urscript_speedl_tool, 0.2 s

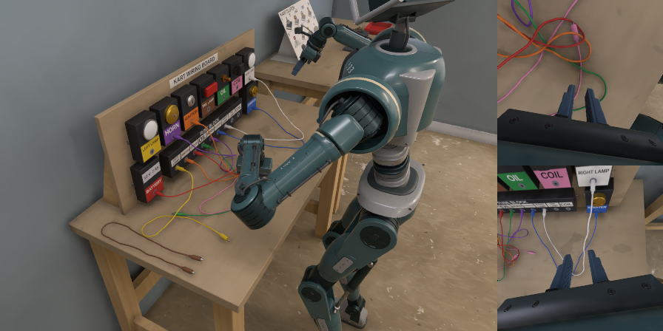R 187 603 1475, -50 86 13, 25 0 97, 28. L 22 821 1026, 6 94 32, 98 0 -19, 20. Base. Camera 882, 0 59 81, 100 1 0

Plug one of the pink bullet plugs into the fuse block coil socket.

speedl(in_tool([0.000, 0.000, 0.000, 0.00, 0.00, 0.00]), a=5) # right
rq_move(189) # right
speedl(in_tool([-0.001, -0.001, 0.041, 0.00, 0.00, 0.00]), a=5) # left
rq_move(209) # left
set_base([0.000, 0.000, 0.00])
